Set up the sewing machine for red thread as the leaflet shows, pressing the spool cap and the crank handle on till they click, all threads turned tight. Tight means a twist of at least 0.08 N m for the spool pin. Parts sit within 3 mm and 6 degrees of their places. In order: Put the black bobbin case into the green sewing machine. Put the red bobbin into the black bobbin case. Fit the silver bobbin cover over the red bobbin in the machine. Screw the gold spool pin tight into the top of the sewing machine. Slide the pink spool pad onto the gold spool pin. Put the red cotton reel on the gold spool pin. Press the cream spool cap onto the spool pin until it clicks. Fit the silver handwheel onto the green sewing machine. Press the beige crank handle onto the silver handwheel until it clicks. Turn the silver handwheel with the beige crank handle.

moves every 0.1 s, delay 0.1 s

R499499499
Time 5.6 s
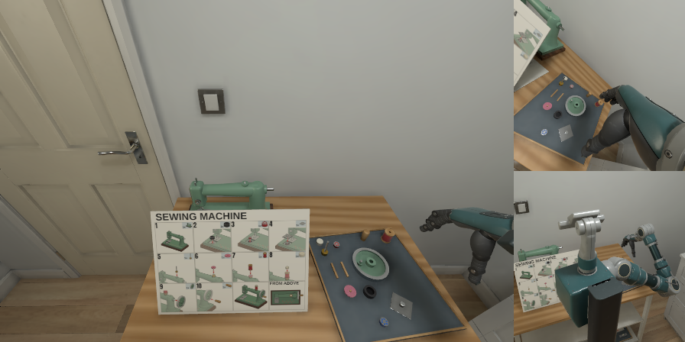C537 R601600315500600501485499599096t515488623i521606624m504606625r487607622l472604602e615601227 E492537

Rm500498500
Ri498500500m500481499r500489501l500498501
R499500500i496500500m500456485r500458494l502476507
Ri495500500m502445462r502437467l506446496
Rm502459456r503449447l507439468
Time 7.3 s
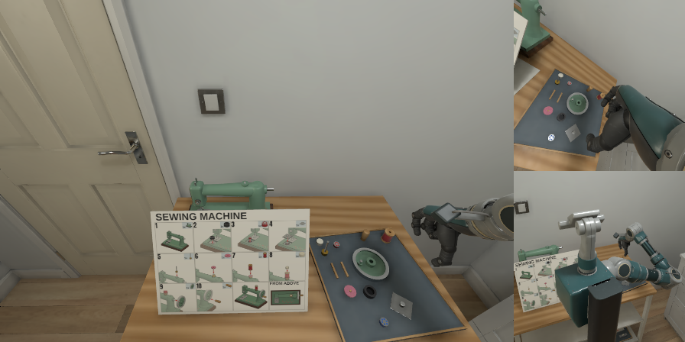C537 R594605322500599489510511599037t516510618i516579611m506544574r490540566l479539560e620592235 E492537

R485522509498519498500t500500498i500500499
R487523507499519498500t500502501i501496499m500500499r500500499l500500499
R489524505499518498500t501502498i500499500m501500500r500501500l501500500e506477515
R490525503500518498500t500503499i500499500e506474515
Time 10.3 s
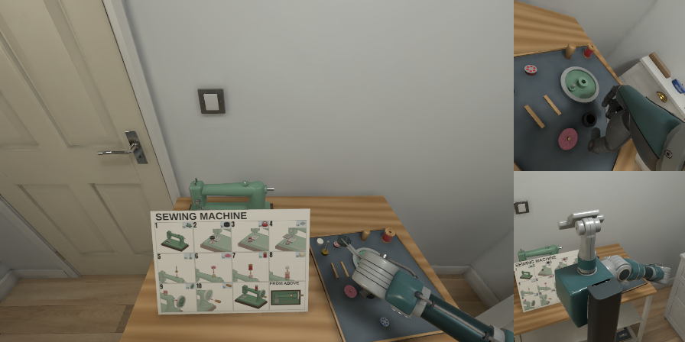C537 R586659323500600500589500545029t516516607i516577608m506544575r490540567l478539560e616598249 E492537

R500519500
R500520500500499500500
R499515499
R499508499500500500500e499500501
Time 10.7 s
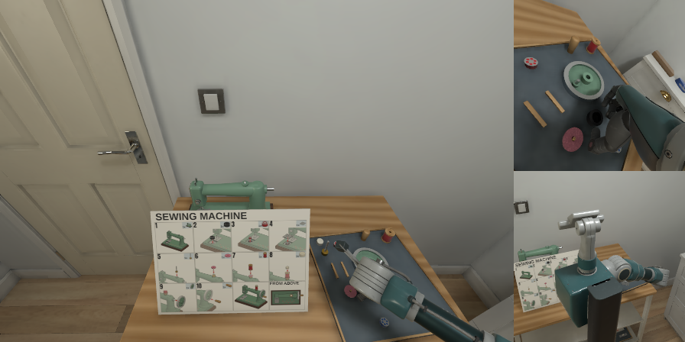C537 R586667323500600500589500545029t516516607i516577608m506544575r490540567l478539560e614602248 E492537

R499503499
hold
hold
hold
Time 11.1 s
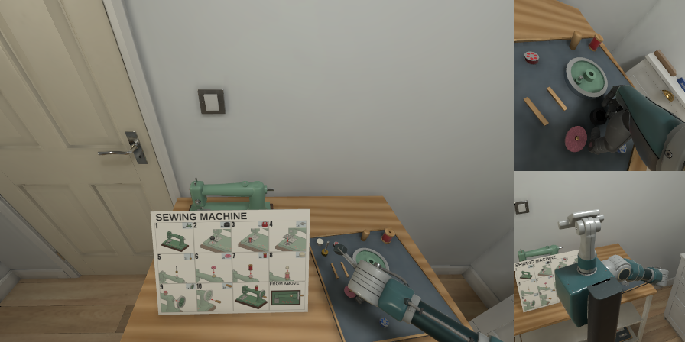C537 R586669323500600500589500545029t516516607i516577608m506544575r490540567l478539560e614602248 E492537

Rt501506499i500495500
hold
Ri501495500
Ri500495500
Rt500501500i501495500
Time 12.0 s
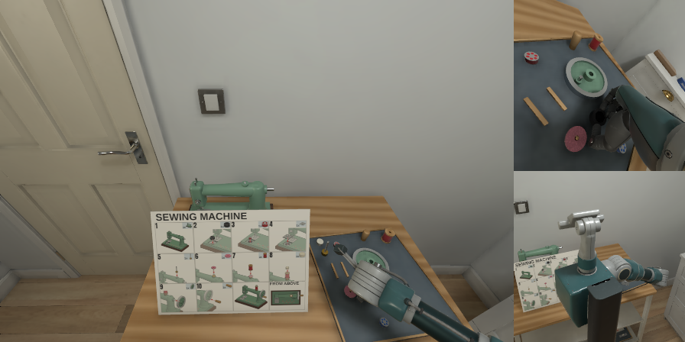C537 R586669323500600500589500545018t517522607i517568608m506544575r490540567l478539560e614602248 E492537

Rt501506498i501495497l501500497
Rm500500497r500500497
Rt500506498i501493498m500500497r500500497l501500497
Rm500500497r500500497
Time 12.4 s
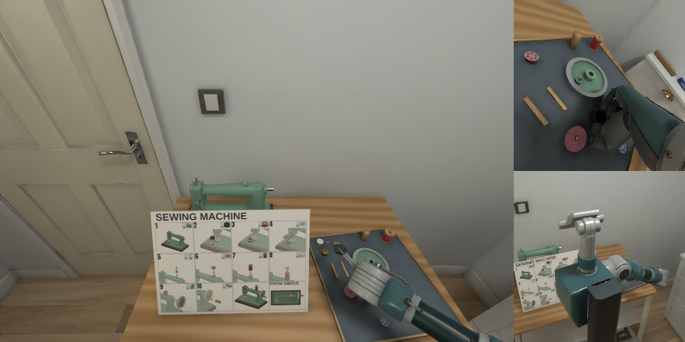C537 R586669323500600500589500545017t517524606i517568607m506544572r490540564l479539557e614602248 E492537

Rm500500497r500500497l501500498
Rm500500497r500500497l500500498
R499494499
R500484499m500500497r500501497l500500498
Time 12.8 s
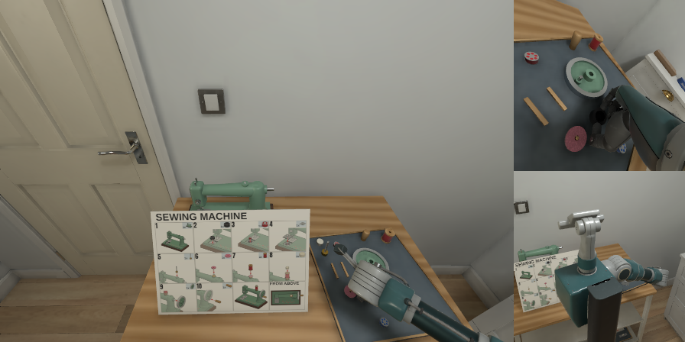C537 R586669323500600500589500545017t517525606i517568608m506544567r490540560l479539554e614602248 E492537

R501474504500504500500
R503469512500509501500m500500497l500501498
R505470517499514502500
R508474518499518502500m500501498r500501499l500501499
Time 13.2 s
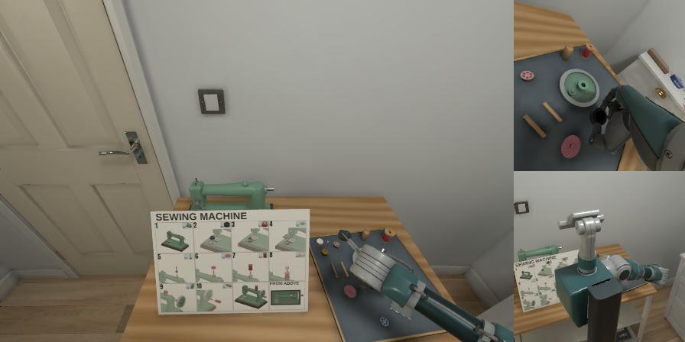C537 R586660326499600500592501540017t517525606i517568608m506544564r490540558l479540552e614601251 E492537

R508477516500519502500
R508478514500519502500
R507478512500519502500r499501499l500501499e492503520
R506478511500519502500e501486524
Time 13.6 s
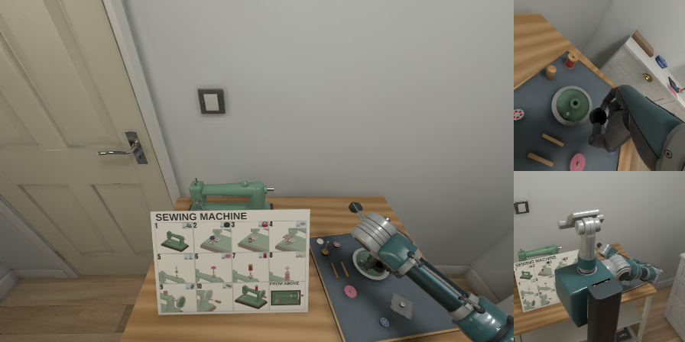C537 R590650333495600500599505514017t517525606i517568608m506545563r490541557l478540551e610605258 E492537

R504479510500519502500e511465528
R504478509500519501500e514453529
R503477508500519501500e511453527
R502476508499519502500e507456524
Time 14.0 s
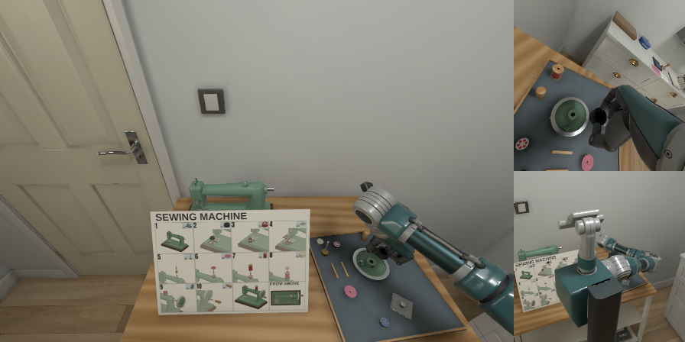C538 R592641338493600502599507485017t517525606i517568608m506545563r490542556l478541551e612593269 E492537

R501475508499519502500e503459522
R501475508499519501500e499461522
R500474508499519500500e497462520
R500473507499518499500e495463519
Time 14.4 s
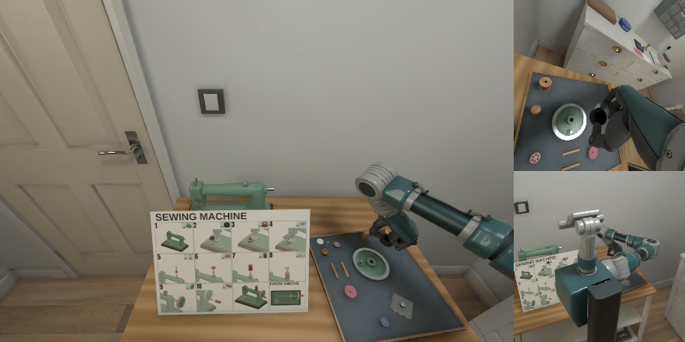C538 R593630342492600503589509455017t517525606i517568608m506545563r490542556l478541551e614576279 E492537

R500473507499517498500e493464518
R501476506499515498500e493469515
R501481504499511498500e494477511
R500488502499507499500
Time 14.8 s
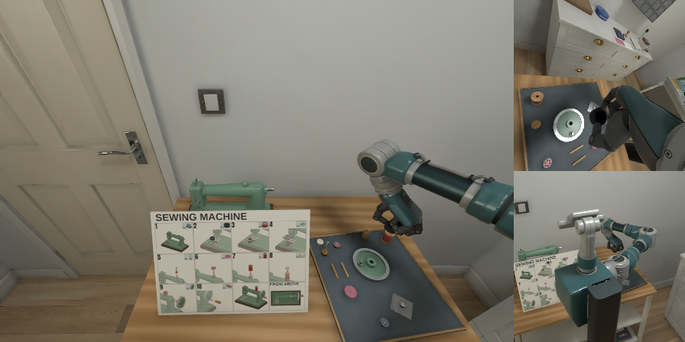C538 R593621345494600503577506436017t517525606i517568608m506545563r490542556l478541551e611561286 E492537

R500493500
R500498499500501499500
hold
hold
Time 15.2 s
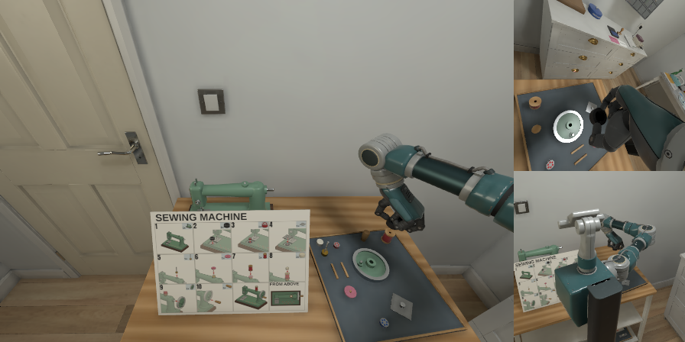C538 R594618345496600503572505431017t517525606i517568608m506545563r490542556l478541551e610558288 E492537

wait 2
R499497499
R499492499e500489501
R499484499e499480501
R498477498e500475501
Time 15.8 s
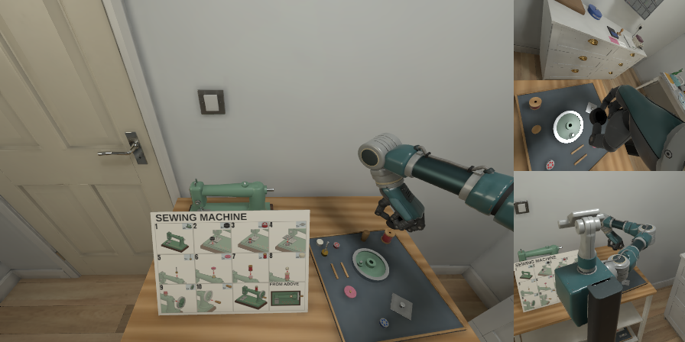C538 R594618345496600503573505431017t517525606i517568608m506545563r490542556l478541551e610558288 E492537

R498473498e500474500
R499472499e500474500
R500476499e500476501
R499483499e499482501
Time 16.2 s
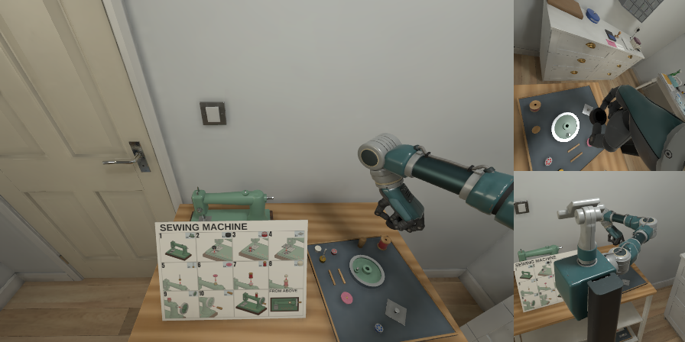C538 R594617345496600503573505431017t517525606i517568608m506545563r490542556l478541551e610557288 E492537

R499491499
hold
hold
hold
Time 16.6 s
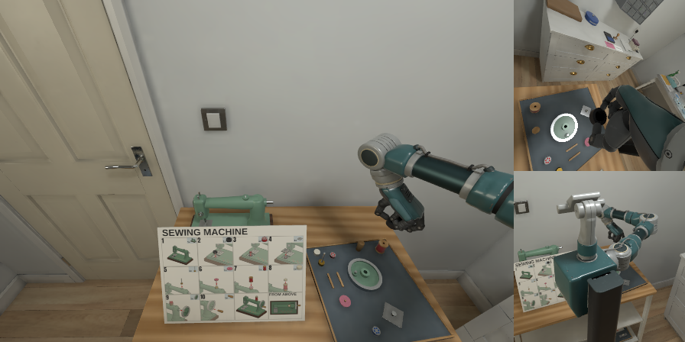C538 R594617345496600503573505431017t517525606i517568608m506545563r490542556l478541551e610556288 E492537

hold
B500501502
B502504509
B504509521
B506515535
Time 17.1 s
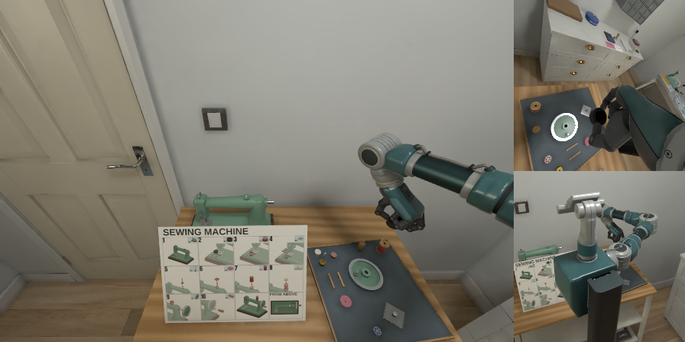C537 R594617345496600503573505431017t517525606i517568608m506545563r490542556l478541551e609556288 E492537

B507520548
B509525558
B510529565
B511531571
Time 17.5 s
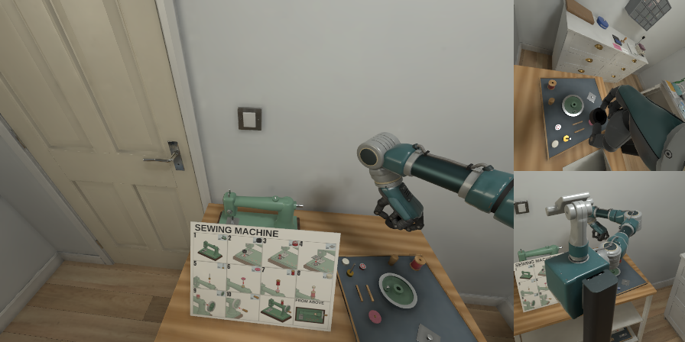C538 R593617346496600503573505431017t517525606i517568608m506545563r490542556l478541551e606556291 E492537

B511533575
B511534578
B511534578
B511532575
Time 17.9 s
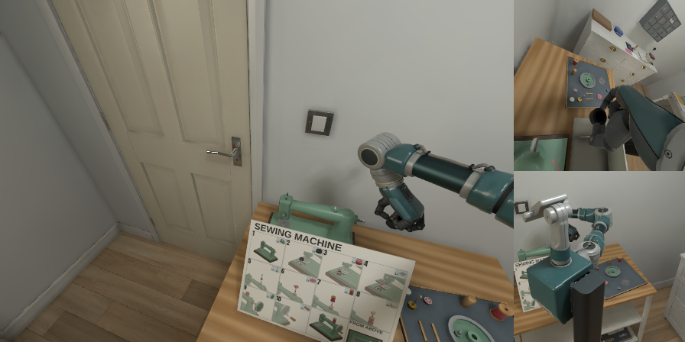C538 R593617345496600503573505431017t517525606i517568608m506545563r490542556l478541551e609556288 E492537

B510530570
B509527563
B508523555
B507519544
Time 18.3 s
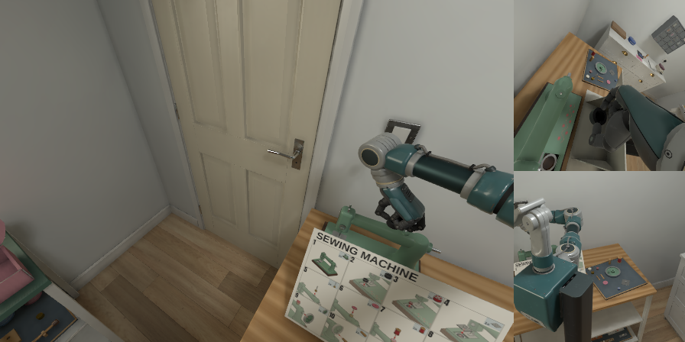C538 R594617345496600503573505431017t517525606i517568608m506545563r490542556l478541551e610556287 E492537

B506514533
B504509520
hold
hold
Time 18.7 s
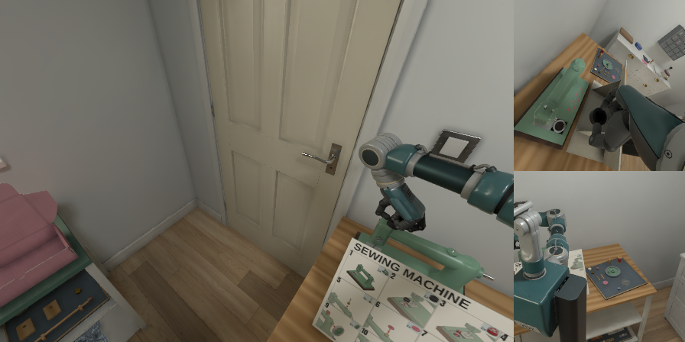C538 R594617345496600503573505431017t517525606i517568608m506545563r490542556l478541551e611556287 E492537

B500500500
E492501
E471502
E440504
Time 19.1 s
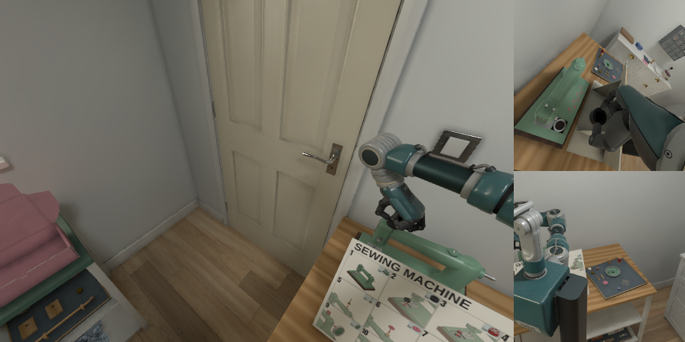C538 R594617345496600503573505431017t517525606i517568608m506545563r490542556l478541551e609556288 E492537

E407507
E378509
E358510
E348511
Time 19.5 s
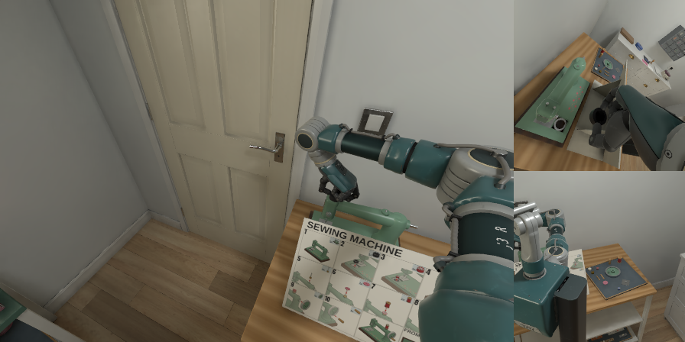C539 R550616369495600501591505459017t517525606i517568608m506545563r490542556l478541551e584556320 E473539

E350511
E363510
E387508
E419506
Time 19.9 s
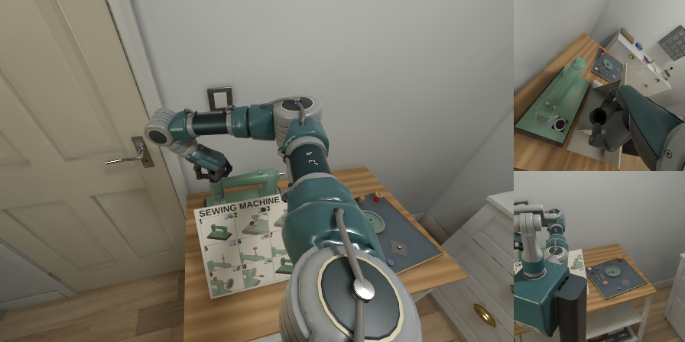C542 R458615370495600498598505521017t517525606i517568608m506545563r490542556l478541551e514555351 E436542

hold
hold
hold
hold
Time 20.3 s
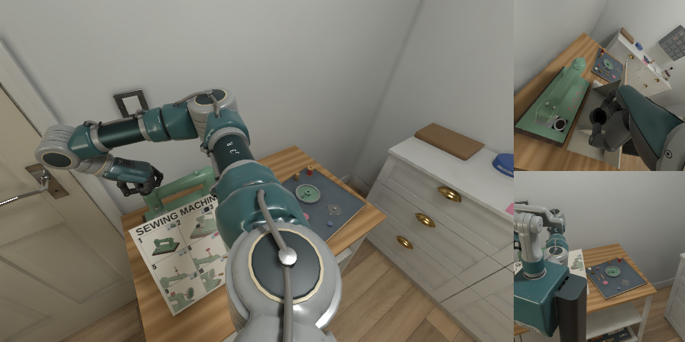C543 R422615354496600497588505546017t517525606i517568608m506545563r490542556l478541551e482554350 E421543

hold
hold
hold
R500510499
R500522500
